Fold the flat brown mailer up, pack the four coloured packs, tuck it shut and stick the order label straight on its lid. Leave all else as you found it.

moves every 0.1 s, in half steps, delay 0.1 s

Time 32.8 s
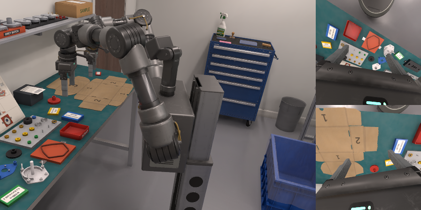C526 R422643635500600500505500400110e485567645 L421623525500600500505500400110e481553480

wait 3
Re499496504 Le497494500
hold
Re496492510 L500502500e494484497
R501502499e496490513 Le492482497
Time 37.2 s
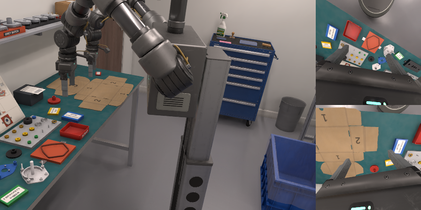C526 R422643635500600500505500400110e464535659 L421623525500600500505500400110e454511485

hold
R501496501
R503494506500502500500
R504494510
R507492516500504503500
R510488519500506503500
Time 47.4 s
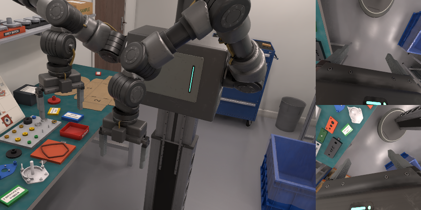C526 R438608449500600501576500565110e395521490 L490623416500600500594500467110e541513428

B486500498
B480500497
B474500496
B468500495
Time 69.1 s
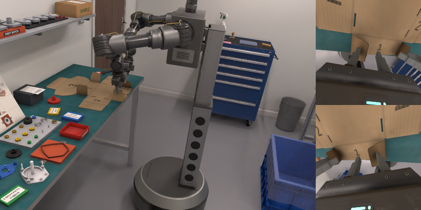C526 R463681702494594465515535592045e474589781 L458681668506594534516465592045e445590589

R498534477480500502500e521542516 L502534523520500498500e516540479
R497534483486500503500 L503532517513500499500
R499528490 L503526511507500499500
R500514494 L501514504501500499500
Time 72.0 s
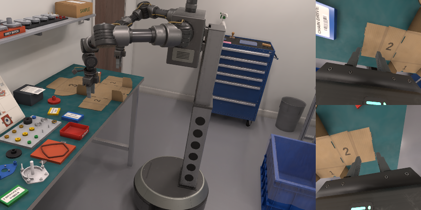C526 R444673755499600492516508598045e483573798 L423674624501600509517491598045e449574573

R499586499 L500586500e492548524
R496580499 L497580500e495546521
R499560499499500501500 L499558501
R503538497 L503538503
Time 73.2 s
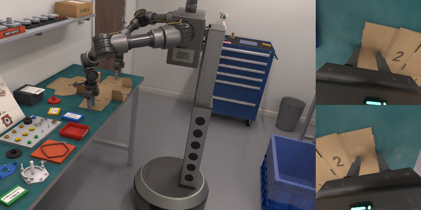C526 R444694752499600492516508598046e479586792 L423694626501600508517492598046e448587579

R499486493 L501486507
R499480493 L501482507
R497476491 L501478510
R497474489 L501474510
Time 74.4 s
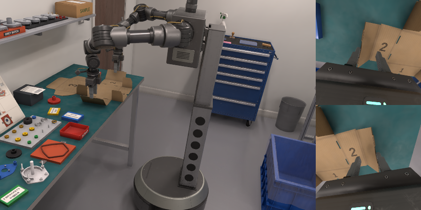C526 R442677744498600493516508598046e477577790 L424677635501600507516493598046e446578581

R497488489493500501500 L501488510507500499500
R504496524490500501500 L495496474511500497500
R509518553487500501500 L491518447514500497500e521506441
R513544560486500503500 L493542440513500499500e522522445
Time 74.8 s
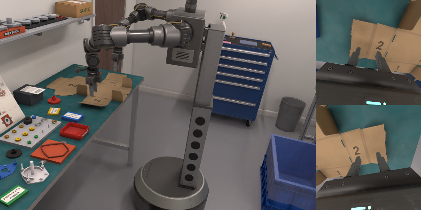C526 R442675744498599488516512598045e478576791 L424676634502599512516488598045e447577580

R510570548 L494568450508500500500
R505578531e510546507 L495578472504500499500
R497554506 L497556494
R496520484 L500522514
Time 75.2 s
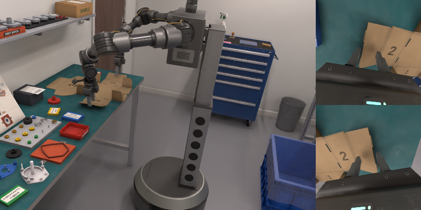C526 R444689753497599483516517597045e483584798 L423689626503599517516483597045e450584573

R498480472 L504478527
R499452467 L511450534
R494436456 L512436547
R491438447 L510440554
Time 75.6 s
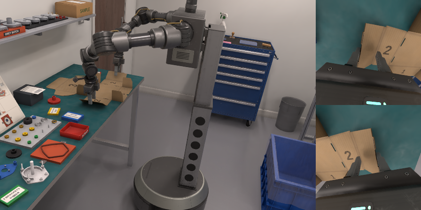C526 R443684747497599483516517597045e482583796 L424684631503599517516483597045e449583575

R488440442 L507440557
R488440439497500500500 L509442561
R489440433494500500500 L510440568504500499500
R490444429493500501500 L514442572507500499500
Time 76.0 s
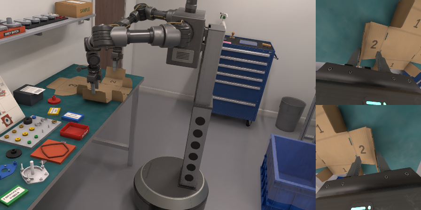C526 R441672736497598482516518597045e478576791 L426672643503599517516483597045e447577580

R489452425489498503500 L513450577513500499500
R487462423486498503500e484486474 L513462577514500497500e490486527
R486474419480500502500e486498480 L513474579518500496500e494496525
R486484419477500502500 L513484582523500498500
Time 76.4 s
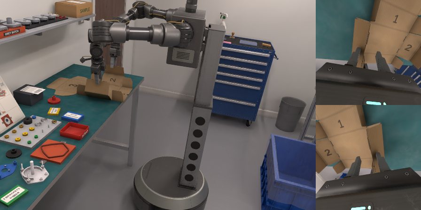C526 R438662721496597475515526595045e474572785 L428662658504597525516475595045e445573586

R487498421476500504500 L514498581524500496500
R489502430482500504500 L511502570518500496500
R498488480496500501500 L503488517504500499500
R505468537510500499500 L494468462490500501500
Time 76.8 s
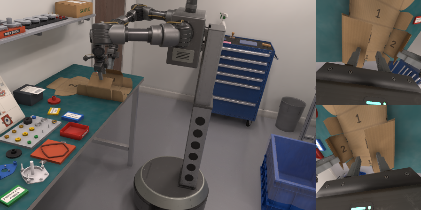C526 R436661706494592462515539591045e472575781 L431661673507592538515462591045e444576591

R513460574520500498500 L487460426482500504500
R515464582521500496500 L489464419479500504500
R513474577521500496500 L490474423479500504500
R509482567518500496500 L489482433480500502500
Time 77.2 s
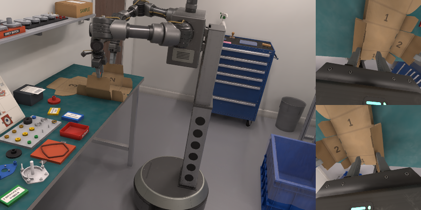C526 R438654720495596474516527595045e474568785 L428654659504596526516473595045e445569587

R509490550514500497500 L490490449484500501500e504470493
R505492534510500499500e506478506 L494492467490500501500
R504496518 L499496484
L502498493
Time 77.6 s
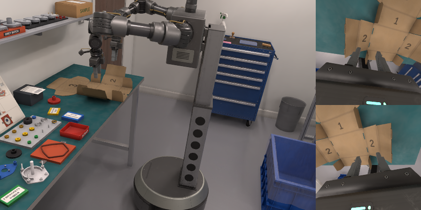C526 R440652729497598482516518597045e476563787 L427652650503598517516482597045e446563584

R501500501501500499500 L500500497
hold
hold
R497476494501512499485 L530476508499492499500
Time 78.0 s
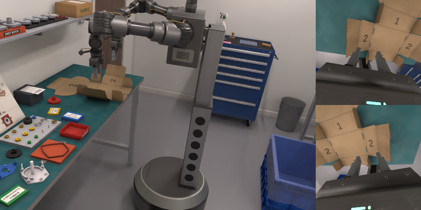C526 R440652729497599483516517597045e476562787 L427652650503599517516483597045e446563584

R492456489501526496500 L562458515497480497500
R486474480503550492500 L583484531499464496500
R481512474506570489500 L593528544497450494500
R474540470507580487500 L591554554497442491500
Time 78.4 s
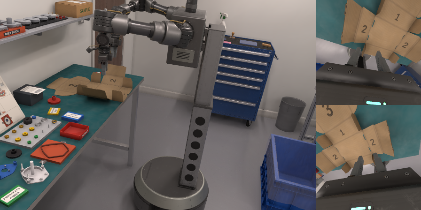C526 R438647726497599485540515590030e475559784 L439648654502599516498484599045e446561584

R469546468509582489500 L588560557497440491500
R471546470507582490500 L587554561497440491500
R477544470509582492500e474532439 L589548570499440493500e484540604
R478544468509582495500e477520433 L583536581497440494500
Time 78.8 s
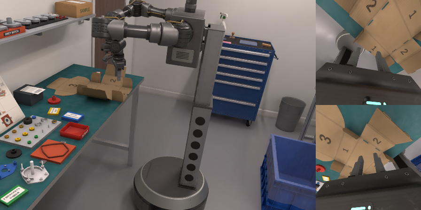C526 R432656720499600492584505554030e469567773 L457660666501599515457487589045e442571598

R477542470510582496500e482524429 L578528589497440494500
R475544468509584497500e483528430 L570522599499438493500e511520639
R475540471509578497500e484522432 L563520603499438493500e524500640
R485526481504550499500e492512455 L560518603500440494500e531504636
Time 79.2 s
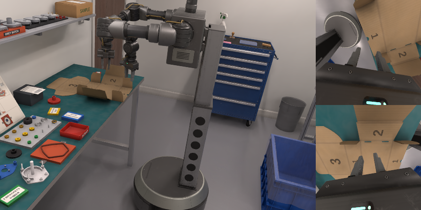C526 R427665714500600499600500499030e465572759 L473666685499599513423491564045e442576624

R496510493 L557520600499442496500e540518625
L551526590499448496500
L538532577500456497500
L523528556501468499500
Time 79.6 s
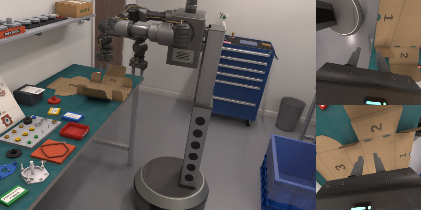C526 R426667712500600500599500484030e464574753 L484671704497599511405494530045e450579650

L513520534501478499500
L507510516501488499500
hold
hold
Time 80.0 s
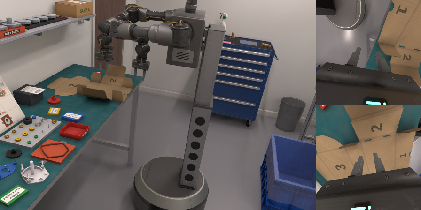C526 R426667712500600500599500484030e464574753 L486674711497599511401495516045e454584658

hold
hold
R500544500 L497522500
R501590499 L494544500
R503616497 L494554500
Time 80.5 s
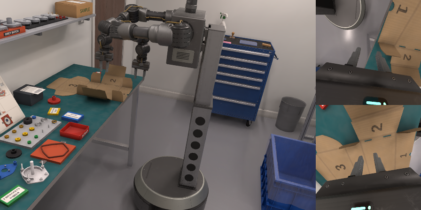C526 R426670712500600500599500484030e464576753 L486676711497599511401495516045e454586658

R501608499 L494550500
R501578499 L497532500
R500544500 L500512500
R501524499 L496500501
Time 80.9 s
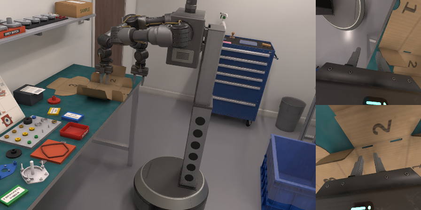C526 R426691712501600500599499484030e465591748 L485685711497599511401495516045e455593657

R501522499 L490498501
L483490503
R500518500 L479480504
L469470505
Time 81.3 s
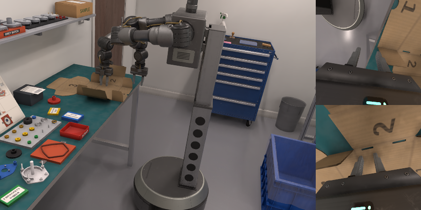C526 R426693712500600500599500484030e465593747 L484685711497599511402495517045e455592657

L463466505e492462497
L452466508
L442470509
L432478510500498500500
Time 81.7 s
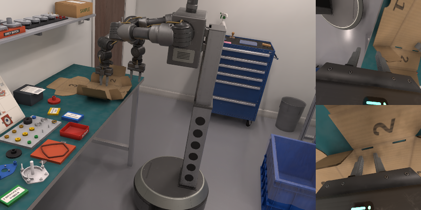C526 R426693712500600500599500484030e465593746 L478678712497599511402495517044e453586655

L436488509
L489508500506500506500
L543524487513500510500
L552530456524502510500
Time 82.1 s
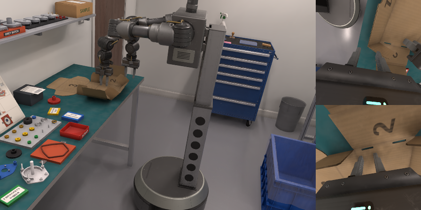C526 R426693712500600500599500484030e465593746 L470674714496599513402494516045e451583653

L521528430532504508500
L479534423535504505500e462556348
L452544438537506504500e476566328
L448548461532506502500
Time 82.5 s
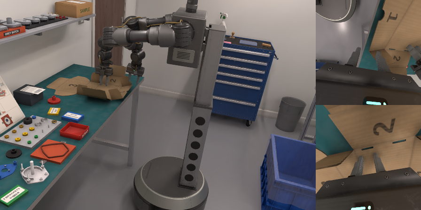C526 R426693712500600500599500484030e465593747 L476680702490594532403484516045e446592635

L459540478530506499500
L468518492528504489500
L467492501527504482500
L463476505517504483500
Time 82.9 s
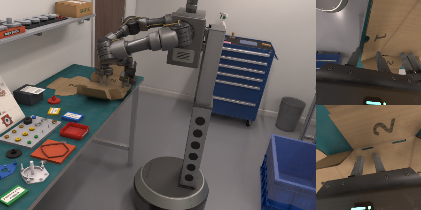C526 R426693712500600500599500484030e465593747 L467688696493585552403482516045e447604607

L457470508506502489500
L449472510500500492500
L449478510499498493500
L446484510499498496500e490470510
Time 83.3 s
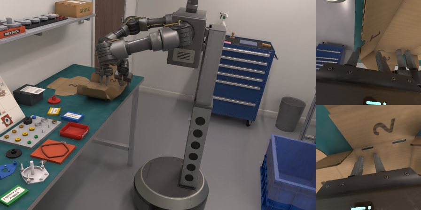C526 R426693712500600500599500484030e465593746 L462682697503581558402491517047e446601600

L449492510497498494500
L453500509497500491500
L465506506497500489472
L483508503497500491500
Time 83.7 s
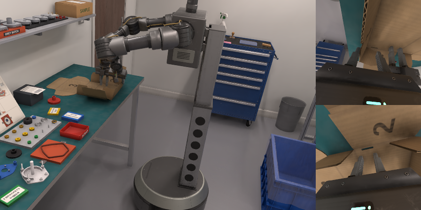C526 R426693712500600500599500484030e465593747 L453679699506582557401496516046e445597602

L501506501499498496460
L513504499499500499461
L516502499500500500500
L510502499
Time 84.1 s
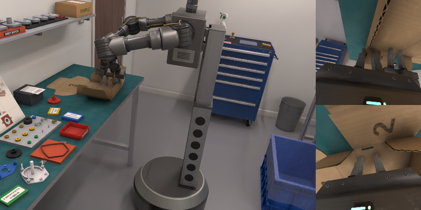C526 R426693712500600500599500484030e465593747 L453680699510582557401500516010e445597603

L506502500
hold
hold
hold
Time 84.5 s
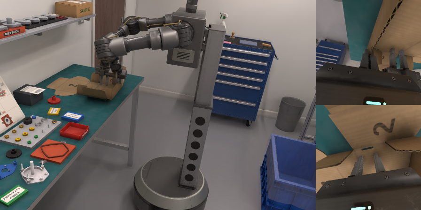C526 R426693712500600500599500484030e465593747 L455680698508582557401499516002e445598602

hold
L501506501
L501510501
hold
hold
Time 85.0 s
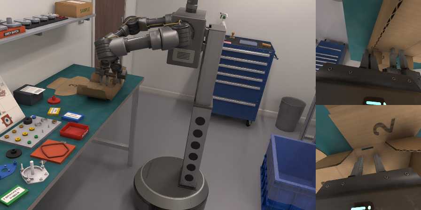C526 R426693712500600500599500484030e465593747 L455680698508582557401498516002e445598602

R500476500500500500540
R500432500500500500540e491444522
R494398503500500500540
R493396507500500500540
